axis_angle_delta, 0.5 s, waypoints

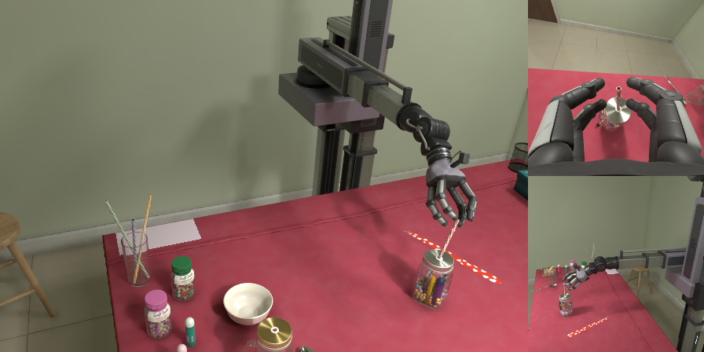R 118 940 991, 20 82 -54, 97 -8 23, 30, tips 18 -23 146, 18 23 147, -18 23 147, -18 -23 147. Camera 901 1666 1648, -31 -81 -50, -94 35 3

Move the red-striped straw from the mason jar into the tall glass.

position: 0.6 1.6 0.2; rotation: 0.99 0.14 0.01 0.4; gripper: 1.5; thumb: 0.0 0.8 0.0; index: 0.0 -0.9 0.0; middle: 0.0 -0.9 0.0; ring: 0.0 0.9 0.0
